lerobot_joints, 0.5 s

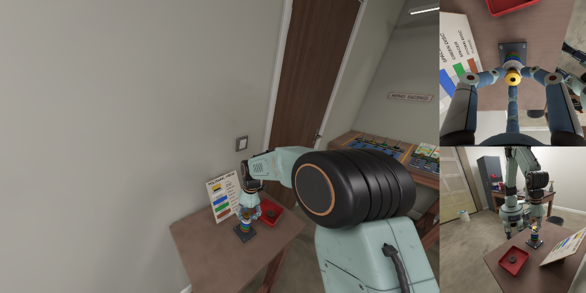R joints -6 26 94 -1 52 -171, 510 50 127, 1 0 -100, -100 5 -1, 33, tips 0 -24 146, 21 12 146, -21 12 147. Torso joints 282. Base. Camera 64 204 702, 89 -6 -45, -7 -100 0
{"j1.pos": -5.6, "j2.pos": 25.9, "j3.pos": 94.3, "j4.pos": -0.9, "j5.pos": 52.0, "j6.pos": -171.4, "grip.pos": 23, "thumb_x.pos": 0.0, "thumb_y.pos": -24.4, "thumb_z.pos": 146.4, "index_x.pos": 21.0, "index_y.pos": 11.9, "index_z.pos": 146.4, "middle_x.pos": -21.1, "middle_y.pos": 12.4, "middle_z.pos": 146.7, "t1.pos": 281.6, "forward.pos": 0.0, "left.pos": 0.0, "turn_left.pos": 0.0}

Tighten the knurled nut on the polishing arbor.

{"j1.pos": -5.6, "j2.pos": 25.9, "j3.pos": 94.3, "j4.pos": -1.0, "j5.pos": 52.0, "j6.pos": -148.0, "grip.pos": 6, "thumb_x.pos": 0.0, "thumb_y.pos": -15.8, "thumb_z.pos": 146.4, "index_x.pos": 18.2, "index_y.pos": 11.4, "index_z.pos": 146.6, "middle_x.pos": -16.9, "middle_y.pos": 10.1, "middle_z.pos": 147.0, "t1.pos": 281.6, "forward.pos": -0.3, "left.pos": 0.1, "turn_left.pos": 0.0}
